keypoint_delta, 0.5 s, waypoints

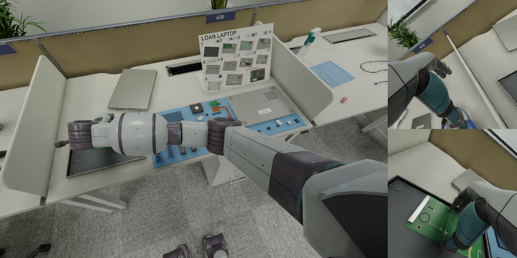R -387 640 375, -1 100 8, -19 -8 98, 82, tips 21 7 153, 30 109 155, 6 110 155. L -706 405 269, 0 100 0, 29 0 -96, 119, tips 21 13 152, 30 -130 154, 6 -130 154. Base. Head -17 58. Camera 1428, 0 85 53, 100 0 0

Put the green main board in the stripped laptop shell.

R499505500501501500501501500t500500500i500500500m500500500 L499500500 B500500500
